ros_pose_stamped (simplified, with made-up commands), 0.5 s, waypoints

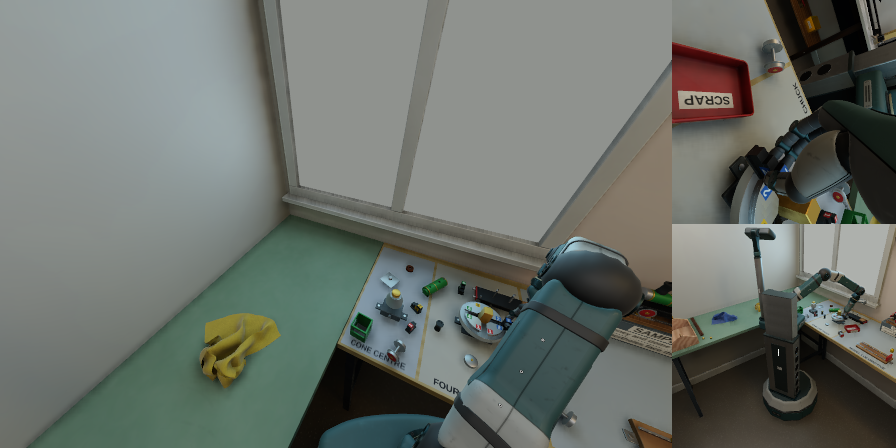R 375 -374 89, 27 26 -93, -92 35 -17, 10, tips 15 33 124, 23 59 124, 7 57 125. Base. Camera 27 171 744, 80 -2 -61, -3 -100 0
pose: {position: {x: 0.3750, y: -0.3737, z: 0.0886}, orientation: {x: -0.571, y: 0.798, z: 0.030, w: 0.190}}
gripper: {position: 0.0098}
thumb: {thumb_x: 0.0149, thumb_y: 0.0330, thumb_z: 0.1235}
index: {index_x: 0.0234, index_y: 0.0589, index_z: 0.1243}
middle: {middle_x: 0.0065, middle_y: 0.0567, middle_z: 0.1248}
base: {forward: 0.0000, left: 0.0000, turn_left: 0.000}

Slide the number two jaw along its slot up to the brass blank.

pose: {position: {x: 0.3765, y: -0.3722, z: 0.0894}, orientation: {x: -0.571, y: 0.798, z: 0.029, w: 0.189}}
gripper: {position: 0.0000}
thumb: {thumb_x: 0.0168, thumb_y: 0.0476, thumb_z: 0.1190}
index: {index_x: 0.0226, index_y: 0.0516, index_z: 0.1216}
middle: {middle_x: 0.0053, middle_y: 0.0485, middle_z: 0.1206}
